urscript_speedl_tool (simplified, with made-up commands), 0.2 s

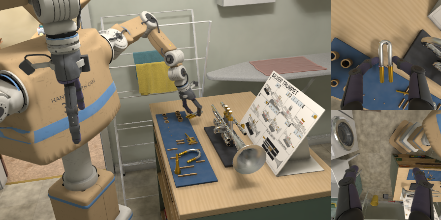R -200 304 596, 0 100 0, -17 0 99, 126, tips 0 -74 146, 0 74 147. L 104 721 1407, 34 94 9, 69 -18 -70, 29, tips 0 22 146, 0 -23 146. Base. Camera 784, -3 44 90, 100 6 0

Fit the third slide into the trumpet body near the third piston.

right: speedl(in_tool([0.000, 0.000, 0.000, 0.00, 0.00, 0.00]), a=5)
right: rq_move(0)
right: set_thumb([0.000, 0.000, 0.000])
right: set_index([0.000, 0.000, 0.000])
left: speedl(in_tool([-0.064, 0.063, -0.044, -0.31, 0.14, -1.07]), a=5)
left: rq_move(227)
left: set_thumb([0.000, -0.006, -0.002])
left: set_index([0.000, 0.015, -0.005])
set_base([0.000, 0.000, 0.00])
